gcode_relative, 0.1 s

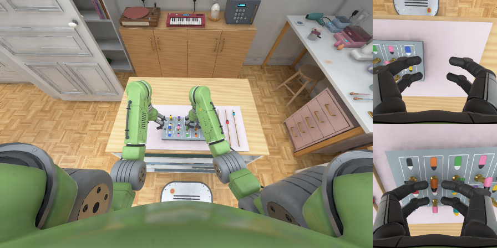R 471 -48 62, -4 0 -100, 1 100 0, 22, tips 19 -19 130, 18 19 131, -18 19 131, -18 -19 131. L 436 192 111, -8 0 -100, 0 100 0, 49, tips 18 33 132, 18 -32 131, -18 -33 132, -18 32 132. Base. Camera 99 2 752, 48 1 -88, 2 -100 0

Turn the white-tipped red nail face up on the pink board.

T1 G91 G1 X1.4 Y-2.8 Z4.4 A-0.2 B0.0 C1.5 S21.8
T2 G91 G1 X0.0 Y0.0 Z0.0 A0.0 B0.0 C0.0 S49.2
